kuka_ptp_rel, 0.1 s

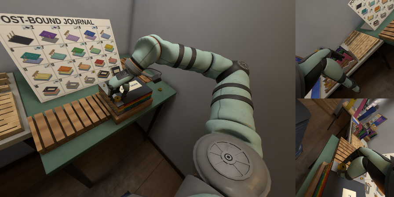R joints 86 97 -56 123 -76 68 132, 459 -217 116, -1 0 -100, 29 96 0, 10, tips 12 24 104, 12 55 105, 6 37 53. L joints 90 105 -30 134 132 -105 93, 430 270 233, 0 0 -100, -100 0 0, 81, tips 13 10 103, 18 -89 104, 3 -90 105. Torso joints 111. Base. Head -44 32. Camera 222 -62 411, 41 -59 -69, -66 -72 22

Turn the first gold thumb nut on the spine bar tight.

R: GRIP(0.0)
